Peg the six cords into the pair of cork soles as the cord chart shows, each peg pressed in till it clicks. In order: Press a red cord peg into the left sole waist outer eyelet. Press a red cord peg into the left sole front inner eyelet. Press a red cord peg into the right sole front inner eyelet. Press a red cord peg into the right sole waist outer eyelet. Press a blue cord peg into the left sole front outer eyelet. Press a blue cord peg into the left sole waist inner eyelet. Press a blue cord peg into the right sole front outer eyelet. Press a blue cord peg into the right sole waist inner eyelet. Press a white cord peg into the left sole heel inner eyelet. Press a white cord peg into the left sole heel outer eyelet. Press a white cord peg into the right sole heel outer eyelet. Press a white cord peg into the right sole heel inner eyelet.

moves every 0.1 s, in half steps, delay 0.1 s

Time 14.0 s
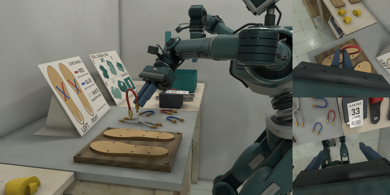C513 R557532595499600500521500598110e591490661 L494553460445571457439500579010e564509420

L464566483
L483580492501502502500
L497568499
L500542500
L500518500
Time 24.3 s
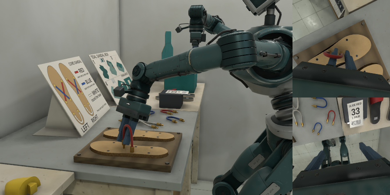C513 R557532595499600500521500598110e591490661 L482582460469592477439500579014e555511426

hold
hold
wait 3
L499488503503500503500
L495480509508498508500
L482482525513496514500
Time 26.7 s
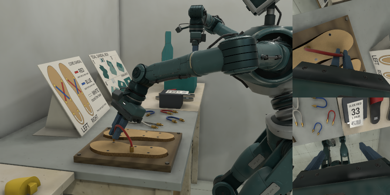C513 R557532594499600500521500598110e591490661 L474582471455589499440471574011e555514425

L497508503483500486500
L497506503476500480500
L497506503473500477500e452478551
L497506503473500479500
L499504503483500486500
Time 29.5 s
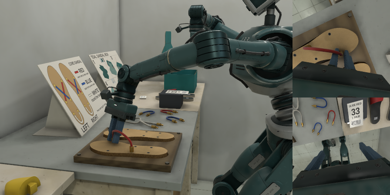C513 R557532595499600500521500598110e591490661 L473586473475595479437500577018e542511438

L520482517500502500500
L535466537500506500500
L550452555501512497500
L556444574503526497500
L555444587504542494510
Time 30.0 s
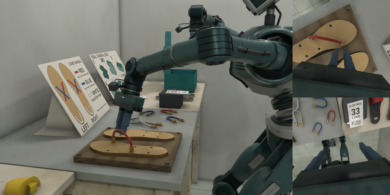C513 R557532595500600500521500598110e591490661 L481578482474595482442500581018e544507437

L551446598503552492500e491472519
L548448601502556490500e486468528
L544450603502558488500
L540454598502558488500
L534460583502556488500
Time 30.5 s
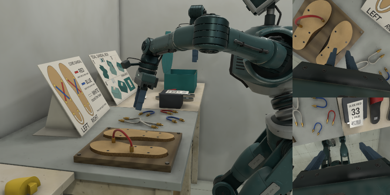C513 R557532595500600500521500598110e591490661 L494564508476597496487501599028e540500444

L527466567501552491500
L517478545501538493500
L510488528500524496500
L506496513499512498500
hold
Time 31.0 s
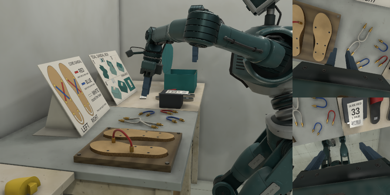C513 R557532595500600500521500598110e591490661 L499558522483598504522500598028e537498450

hold
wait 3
L499500498
hold
hold
hold
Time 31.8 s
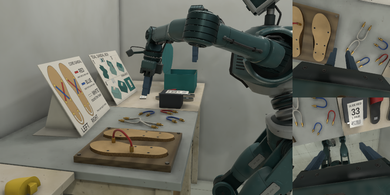C513 R557532595499600500521500598110e591490661 L499558522483598504523500597028e537498450

B499500497
B497500487
B494499472
B490498457
B487498445
B485498435
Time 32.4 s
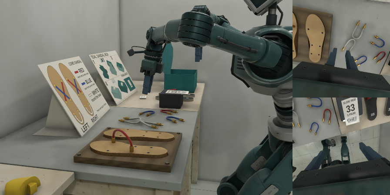C513 R566532601500600500530500595110e609490664 L501558533483598505532500595028e531498460

B484497429
B483497426
B483497425
B484498428
B485498434
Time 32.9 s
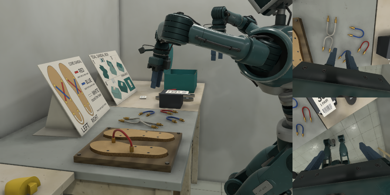C513 R593532613499600500554501584110e651490664 L513558565485598510555500583028e522498487

B487498443
B489498454
B493499468
L497500500 B496499482
hold
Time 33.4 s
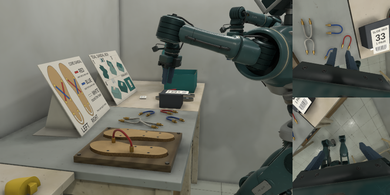C513 R612532617499600500567501574110e675490658 L525557584487598512569500573028e521498503

hold
hold
hold
hold
L504516501
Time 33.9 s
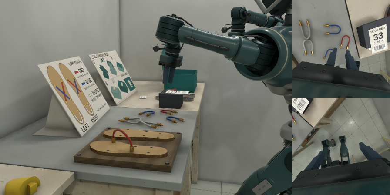C513 R612532618499600500568500574110e674490658 L525557585487598512569500572028e521498503

L509538501500502500500
L509576501
L504602501500504500500
L502608501
L500594500501504498500
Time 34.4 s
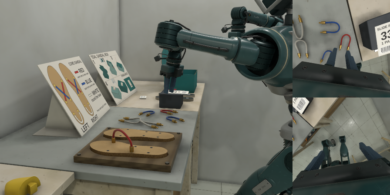C513 R612532618499600500568500574110e674490658 L526575585487598512571500571028e519507506

L500566500e497526510
L500542500500502500500e500510507
L500518500
hold
L500498500
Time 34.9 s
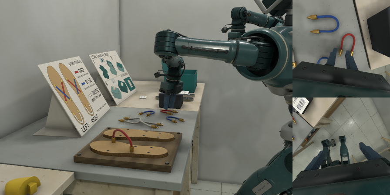C513 R612532618499600500568500574110e674490658 L526588585488598512572500569028e519511507

hold
hold
L500508500
L501516498500498500500
L502526497500494500500
L503532500500492500500
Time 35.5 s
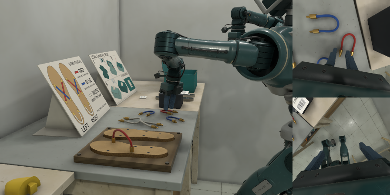C513 R612532618499600500568500574110e674490658 L526590585488598513571500570028e519512508

L501528498500494500500
L500518500500496500500
hold
hold
hold
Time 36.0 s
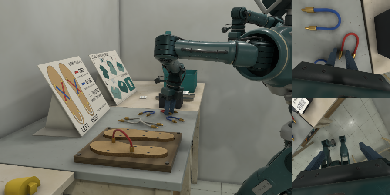C513 R612532618499600500568500574110e674490658 L527594584487598512568500573028e519514509

L500504500500500500472
hold
hold
hold
hold
hold
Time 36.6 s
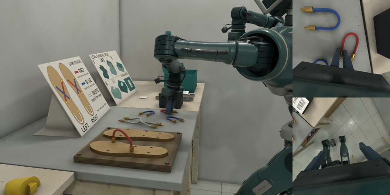C513 R612532618499600500568500574110e674490658 L527594585487598512568500573011e519514509

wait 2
L498492499
L496476499
L490448503500496500500
L486428505500488500500
L479414509500470500500
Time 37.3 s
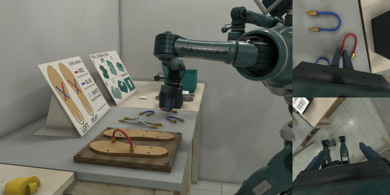C513 R612532618499600500568500574110e674490658 L526587585487598512567500575011e519510507

L470408510500452500500
L462408514500440500500
L453416517500432500500e511456525
L435434524499428502500
L422454529499430502500
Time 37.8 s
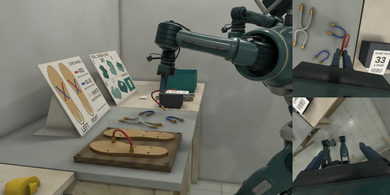C513 R612532618499600500568500574110e674490658 L516564588483599504523499597011e521500512

L412480532500430500500
L406502533500428500500
L409528533500430500500
L419548530499430502500
L435570517500430503500
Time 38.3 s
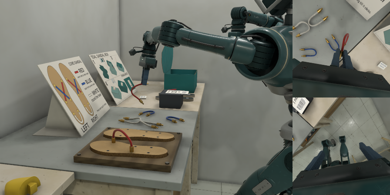C513 R612532618499600500568500574110e674490658 L493563596486599493459501591011e525505531

L452582502500430503500
L468584486500430503500
L482578477499432502500
L491566471499446502500
L496554472499460502500
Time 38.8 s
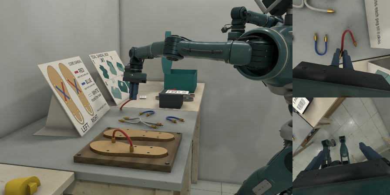C513 R612532618499600500568500574110e674490658 L483583594492599485413501550011e528518540

L498542476500478500500
L499534482500492500500
L499522487
L500512493
L500506497
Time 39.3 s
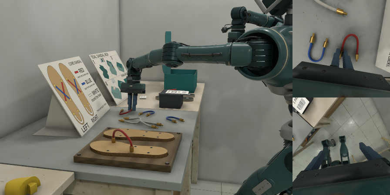C513 R612532618499600500568500574110e674490658 L483592589494598484407500537011e526522537

hold
hold
hold
hold
L500506500
L500512500
